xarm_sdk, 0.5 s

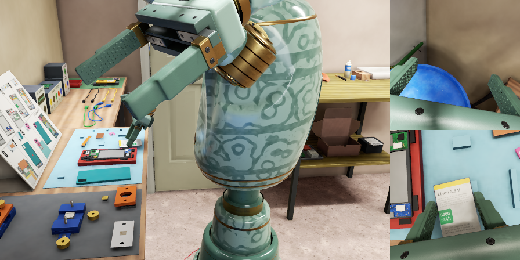R 403 -240 24, 47 14 -87, 28 -96 0, 58. L 203 610 451, 70 52 -50, 61 -79 2, 110. Base. Camera 113 918 531, 4 -93 -37, -100 -4 1
right.set_servo_cartesian([403.1, -240.2, 23.7, -179.7, -29.6, 16.2])
right.set_gripper_position(450)
left.set_servo_cartesian([202.9, 609.6, 451.2, 177.2, -60.1, 39.9])
left.set_gripper_position(850)
base.move(0.0, 0.0, 0.0)

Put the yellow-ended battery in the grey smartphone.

right.set_servo_cartesian([410.7, -217.2, 46.7, -179.7, -29.6, 14.7])
right.set_gripper_position(373)
left.set_servo_cartesian([202.9, 609.6, 451.2, 177.1, -60.2, 39.9])
